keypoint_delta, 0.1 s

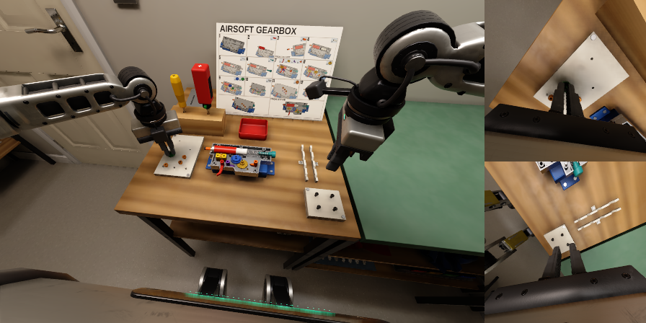R 193 286 226, 0 100 0, 37 0 93, 18. L -224 399 354, -1 100 0, 92 1 40, 6. Base. Head 6 52. Camera 437, 0 79 62, 100 0 0

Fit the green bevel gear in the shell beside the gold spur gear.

L500491500495500498505500502
